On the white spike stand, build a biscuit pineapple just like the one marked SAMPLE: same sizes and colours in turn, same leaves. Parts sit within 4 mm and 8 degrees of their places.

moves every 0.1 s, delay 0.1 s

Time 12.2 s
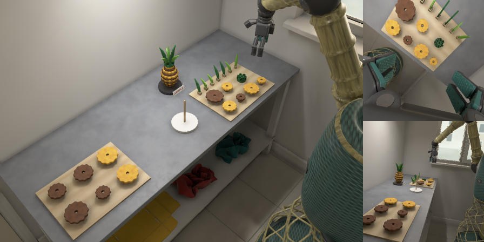C547 R589735583500600500535500594112e597618479

hold
B500500503
B500500510
B500500520
R499500499 B500500530
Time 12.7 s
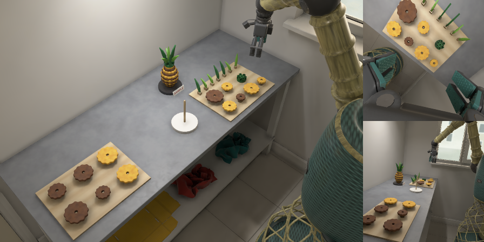C547 R586735581500600500533500594112e596617478

R498500499 B500500540
B500500549
R499499499 B500500556
B500500563
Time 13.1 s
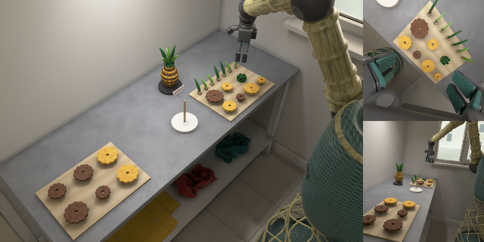C547 R564735570500600500521500598112e589618470

B500500569
R499500498 B500500573
B500500577
B500500579
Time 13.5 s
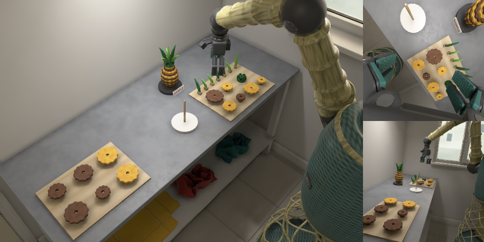C547 R533735546500600500500500600112e579618454

B500500580
B500500580
B500500577
B500500575
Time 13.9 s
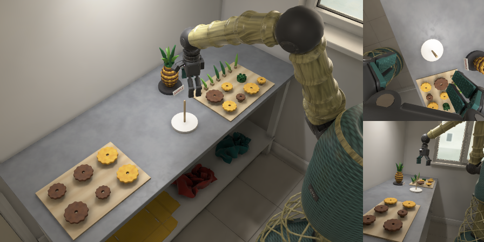C547 R505735511500600500476500597112e572618434

B500500571
R501499500 B500500565
B500500558
R501499501 B500500550
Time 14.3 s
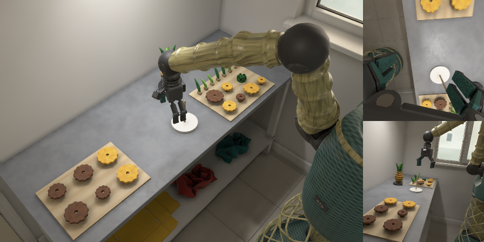C547 R488735477500600500456500590112e569618414

B500500541
R500500501 B500500532
B500500523
R501500501 B500500512
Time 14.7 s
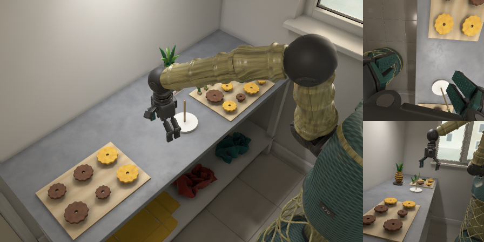C547 R482735457500600500446500584112e570618402

R501500502 B502500504
B508500500
B517500499
B526500499
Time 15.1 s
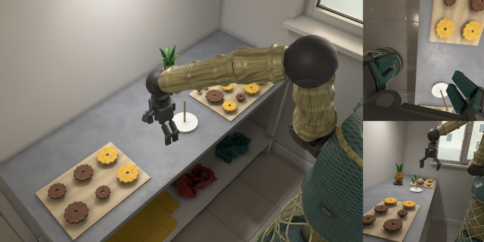C547 R480735454500600500445500583112e569617400

B535500499
B543500499
B550500499
B556500500
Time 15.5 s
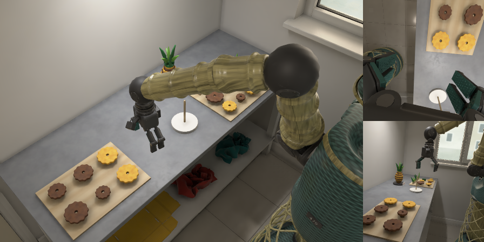C547 R466735445500600500445500583112e557617392

B562500500
B566500500
B568500499
B569500499
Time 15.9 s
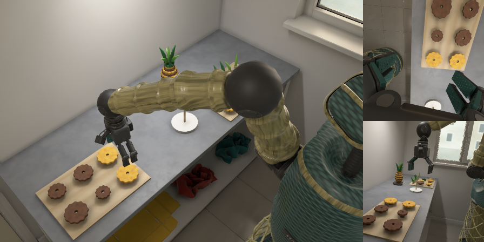C547 R443735430500600500445500583112e535617378

B568500500
B567500500
B565500500
B560500500
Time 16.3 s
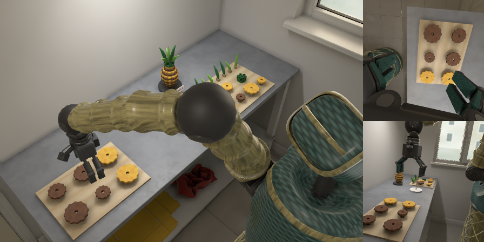C547 R418735413500600500445500584112e510617361

B555500500
B548500499
B541500500
B533500500
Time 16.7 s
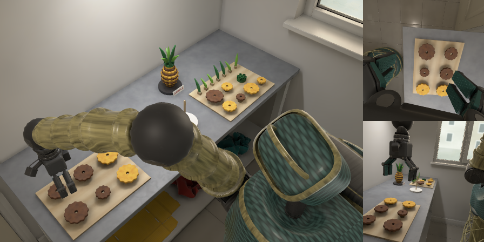C547 R399735401500600500445500584112e490617348

B523500500
B513500500
B505500499
B501500495
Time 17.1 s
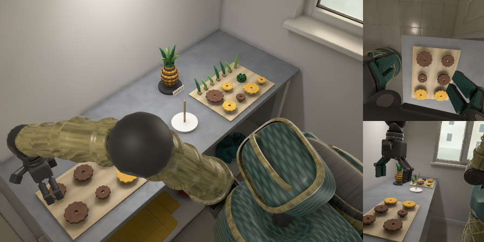C547 R392735396500600500445500584112e481618342

B500500489
B499500481
B499500473
R501499502 B500500466
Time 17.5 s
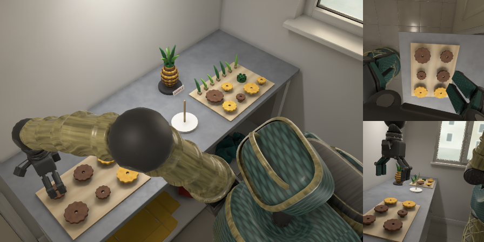C547 R394735404500600500449500586112e480617345

B500500460
B500500453
B500500447
R501499501 B500500442
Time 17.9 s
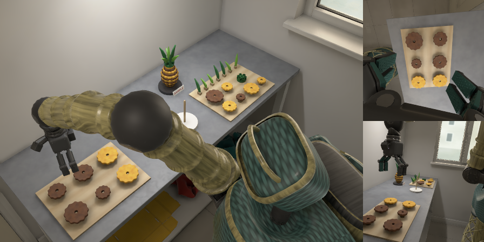C547 R402735427500600500460500592112e480617356

B500500436
R501500500 B500500432
B500500429
R501500500 B500500425
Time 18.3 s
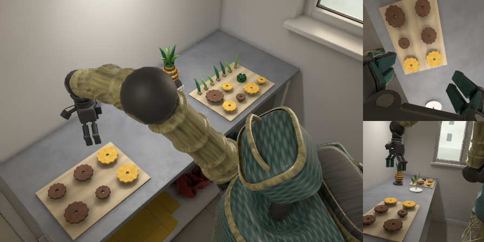C547 R420735459500600500479500598112e482617373

B500500421
B500500418
B500500417
B500500417
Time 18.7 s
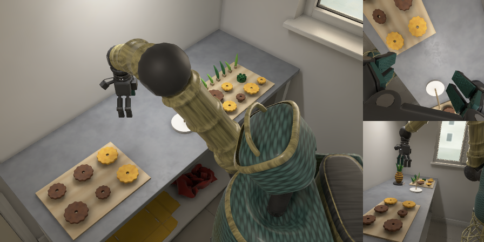C547 R449735492500600500503500600112e489617394

B500500416
B500500418
B500500419
B500500420
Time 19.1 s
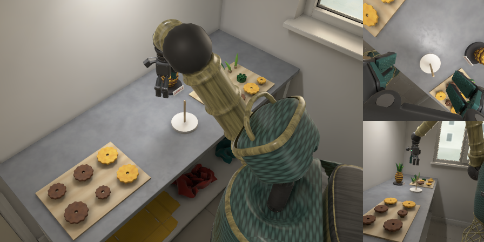C547 R488735518500600500528500596112e501617413

B500500423
B500500425
B500500429
B500500434
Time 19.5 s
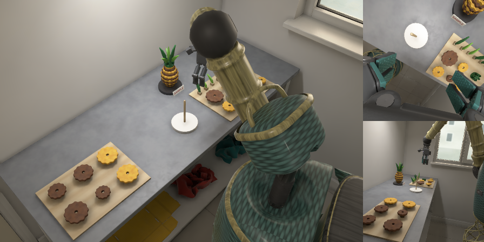C547 R528735533500600500550500587112e517617428

B500500438
B500500443
B500500448
R499499499 B500500455
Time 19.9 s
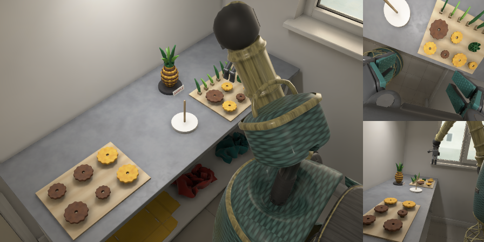C547 R562735537500600500565500576112e532617436

B500500461
B500500468
R499500500 B500500475
B500500482
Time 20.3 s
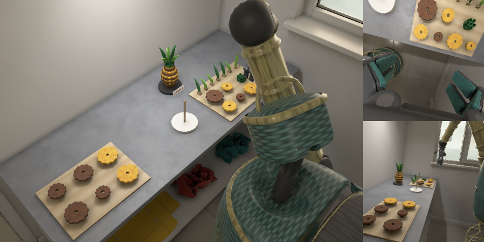C547 R582735537500600500573500568112e543617440

R498500500 B500500490
hold
hold
hold
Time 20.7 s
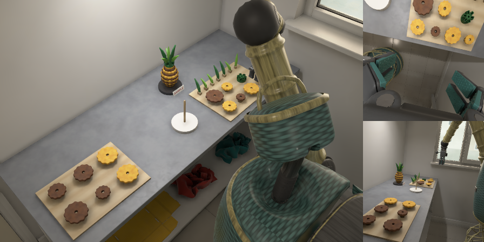C547 R586735537500600500575500566112e546617441

R500500500
R500501500499500500500
R499503502e507498505
R498505503498500499500e513497508
R498507504497500499500e516497511
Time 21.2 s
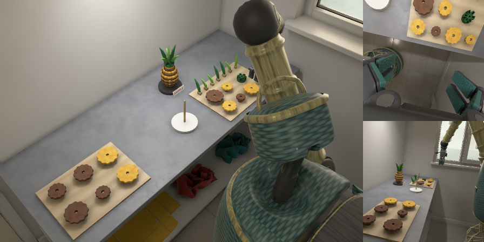C547 R586736537500600499575501566112e546617442

R497509506496500499500e518497514
R496510508496500499500e522497517
R496510509496500499500e526497518
R495510511496499499500e529497519
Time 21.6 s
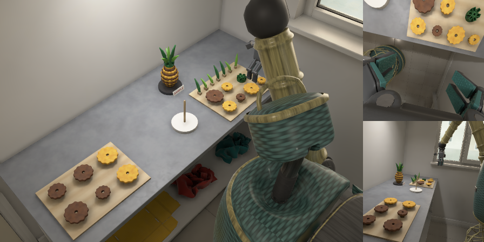C547 R585740540502600493575503566112e554616448

R493511512497499499500e532498521
R491510514498499499500e533499521
R489509516498499499500e535500522
R488508518499499499500e537502522
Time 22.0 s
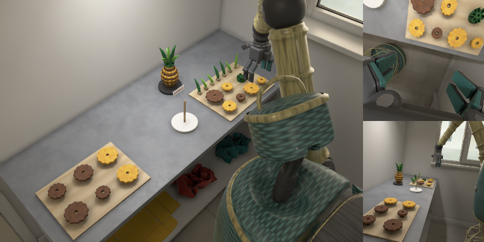C547 R582744546504599488574505567112e567615457

R488507519e538503521
R487504519502500500500e538504520
R486502520503500501500e537504518
R486500520504500501500e535506518
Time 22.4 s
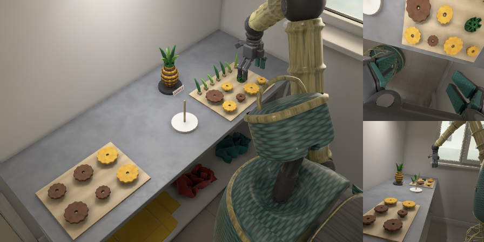C547 R577747554505599488574504568112e583617467

R487499520504500502500e534507516
R487497520504500502500e531508514
R488496518504501502500e528508513
R489495516504501502500e525507511
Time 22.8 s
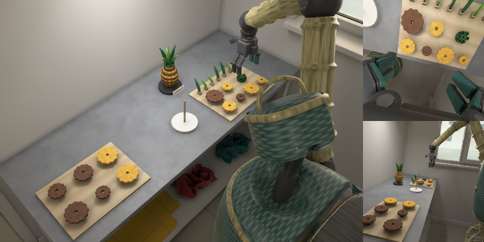C547 R571747563504600493573502568112e597620474

R491495514504501502500e521506509
R493496511503501502500e517505507
R495497508503501502500e512504505
R497498504e508502502
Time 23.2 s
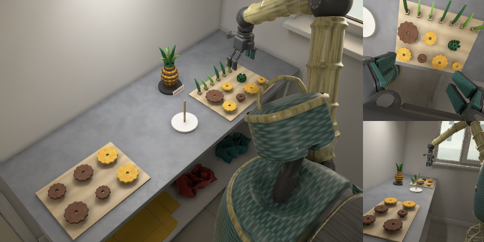C547 R567745570501600498574500567112e606623478

R499499501
R499499500
hold
hold
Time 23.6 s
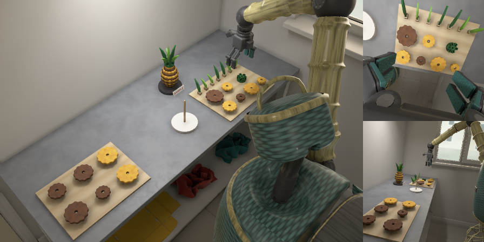C547 R566745571500600500575500566112e608623479

hold
hold
hold
R500499499
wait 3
Re509503502
Re522507506
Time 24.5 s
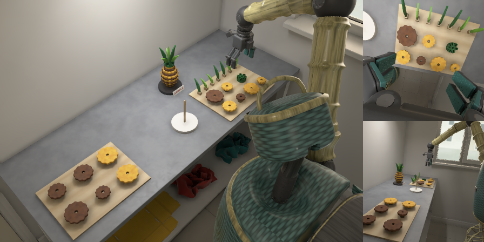C547 R566745571500600500575500566112e608623479

R500499499e530510509
Re531511509
Re531513510
Re531515510
